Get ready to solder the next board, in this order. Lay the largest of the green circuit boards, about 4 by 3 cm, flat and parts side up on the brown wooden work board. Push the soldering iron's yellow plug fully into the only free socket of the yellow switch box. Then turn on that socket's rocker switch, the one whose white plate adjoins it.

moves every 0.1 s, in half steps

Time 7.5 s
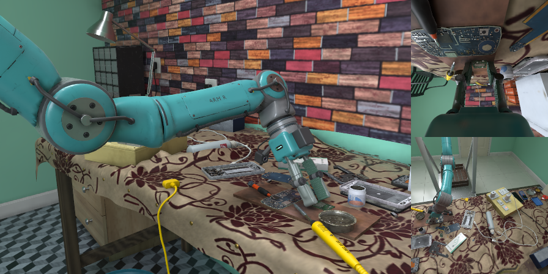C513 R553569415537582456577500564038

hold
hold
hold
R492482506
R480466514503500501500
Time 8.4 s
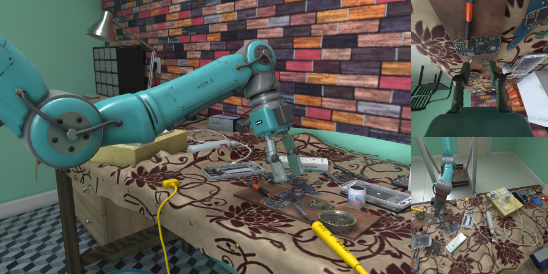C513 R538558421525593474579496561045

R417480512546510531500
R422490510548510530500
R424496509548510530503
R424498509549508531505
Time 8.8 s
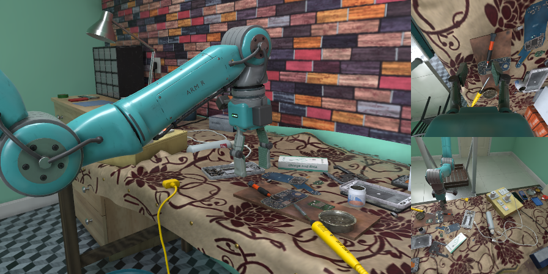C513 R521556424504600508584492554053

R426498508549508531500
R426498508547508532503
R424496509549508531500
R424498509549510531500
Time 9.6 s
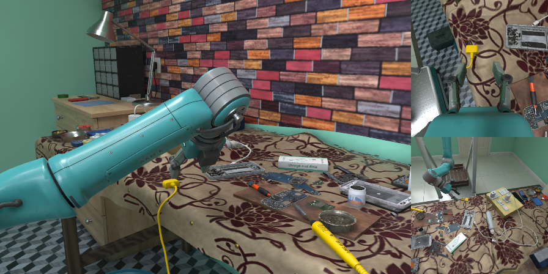C513 R489560430473570566592497540056

R454526520516504510500
R470518512510502506500
R485508505
R496500502503500501503
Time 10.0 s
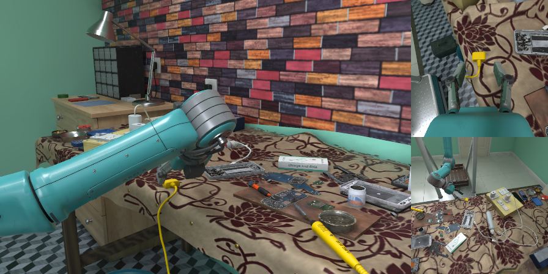C513 R484563433471564571592498539059

hold
R499498498
hold
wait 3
R495506507498500501496
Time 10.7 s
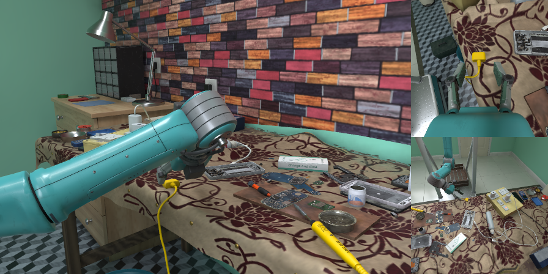C513 R484564433471564571592498539057

R489512519498500501493
R487516524498500501500
R487518524
R487514520
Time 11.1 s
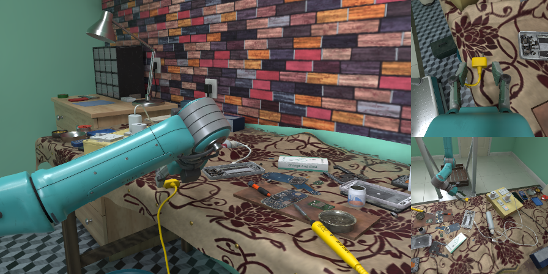C513 R481568438471565570592500539052

R491510513
R495508512
R494508510500500500497
R496504504499500498497
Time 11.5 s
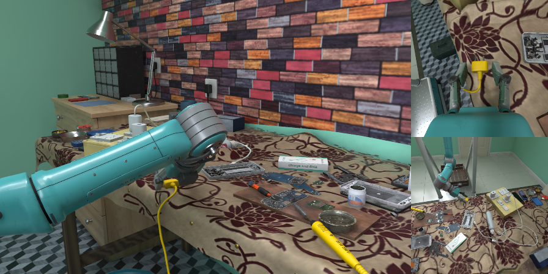C513 R480570441471565570592500539052

R498500501499500498497
R499498498500500500497
R499496498500500500460
R499496498500500500460
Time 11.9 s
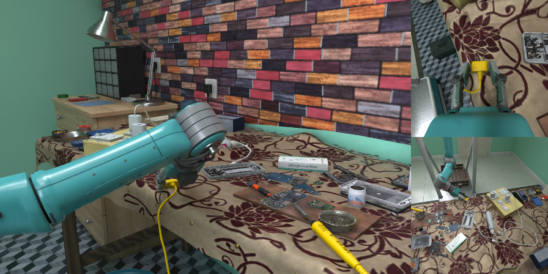C513 R480570441471565570592499539036

R500498500500500500460
hold
hold
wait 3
R499480498
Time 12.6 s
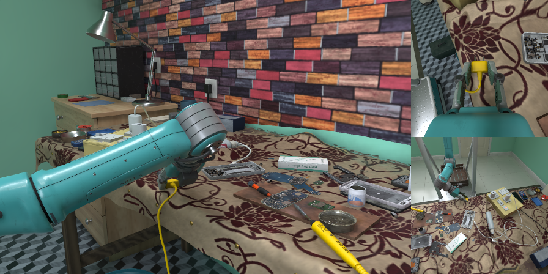C513 R480570441471565570592500539035

R497460499
R494444505500494496500
R487438511499488489500
R478446522499476476500
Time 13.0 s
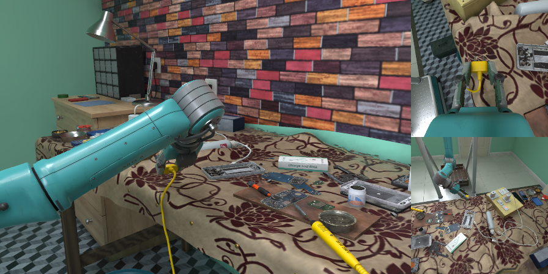C513 R479560442471567568590496543035

R468460529498464465500
R465470533497460462500
R465470533497460462500
R464470536497460463500
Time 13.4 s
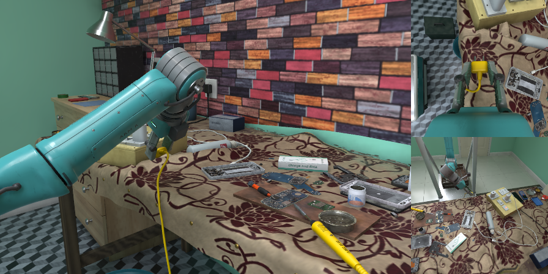C513 R472552449473577558570474566035

R463470534497460463500
R465470533498460461500
R466470535498460461500
R466470535497460462500
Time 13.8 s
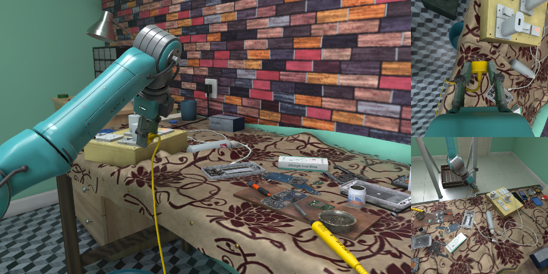C513 R464547457480585549537460584035

R466470535497460462500
R466470535497460462500
R464472536497460462500
R463476538499460462500
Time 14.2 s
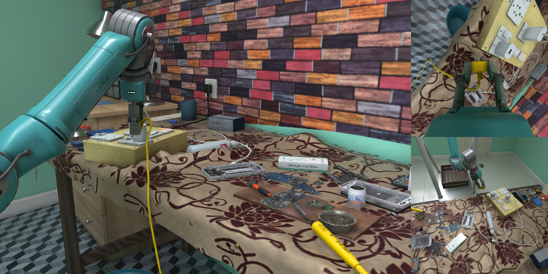C513 R457541465493590542497457590035

R461480542499460462500
R458488545498462461500
R456492551498462461500
R455496554498460461500
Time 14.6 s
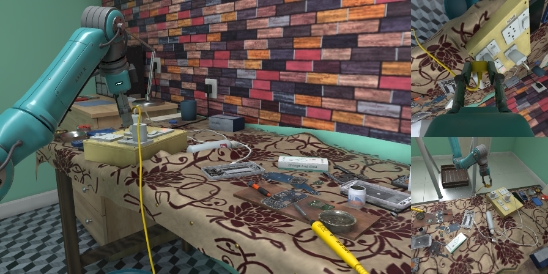C513 R448538476507591541458466584035

R453498554498460461500
R455500554497462463500
R458502550498464465500
R462508545499470471500
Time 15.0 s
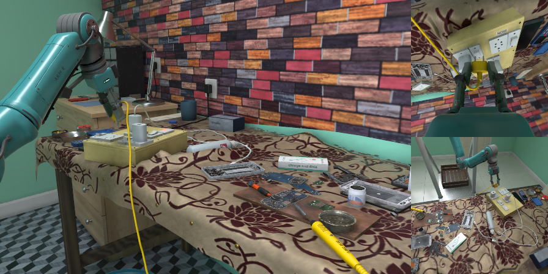C513 R438539488521588542428484568035

R468514543499476476500
R472522543499480480500
R476528541501484484500
R481524534501488488500
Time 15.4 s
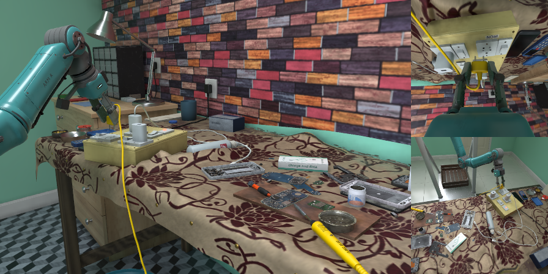C513 R432544498527585545417497555035

R487516522501490493500
R492506511
hold
hold
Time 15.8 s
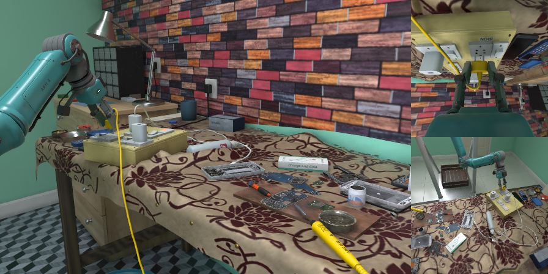C513 R430547502528584547414500552035

hold
hold
R499496498499500498500
hold
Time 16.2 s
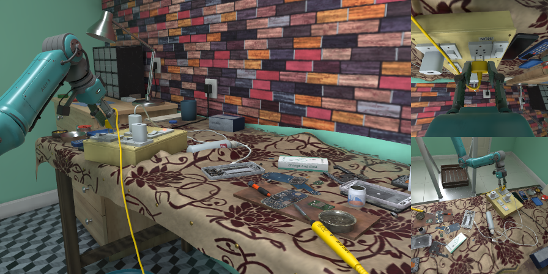C513 R430547502528584546414500552035

hold
R498504501502498499500
R497510504
R496510502
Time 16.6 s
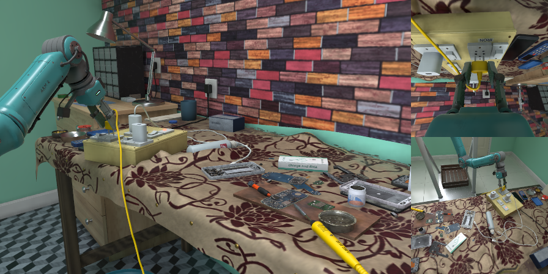C513 R430548502529584547414501551035

R499506498
R501508497
R499510498
R499512498
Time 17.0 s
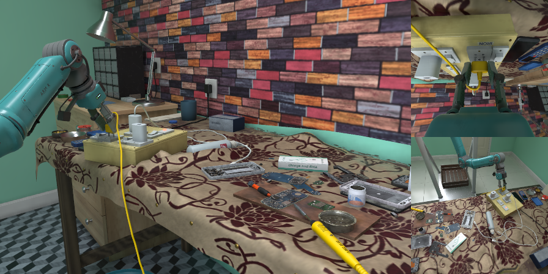C513 R430550502529583547414501551035

R499514498
R501520497
R501524497
R501524497
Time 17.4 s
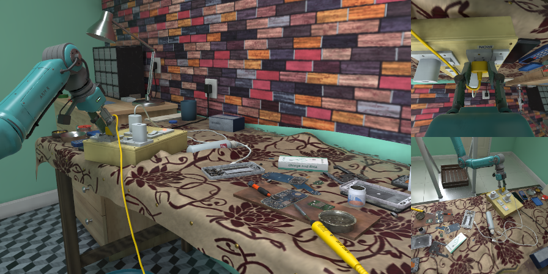C513 R430552502529583548414500551035

R501528497
R499530498
R499526498
hold
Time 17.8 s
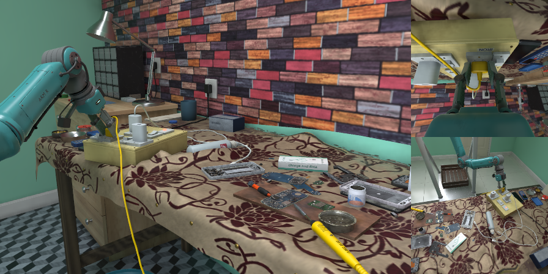C513 R430553502529582549414500551035

R501526497
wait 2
R499518498
R499510498
R499502498
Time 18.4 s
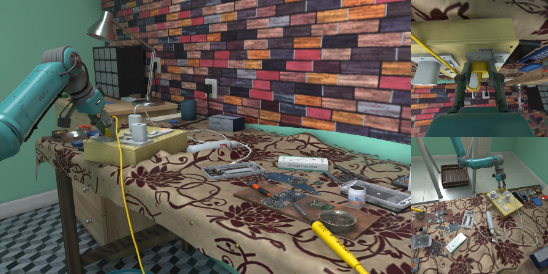C513 R430553502529583548414500551035

R499496498
R501494497
hold
hold
R499494498499500498510
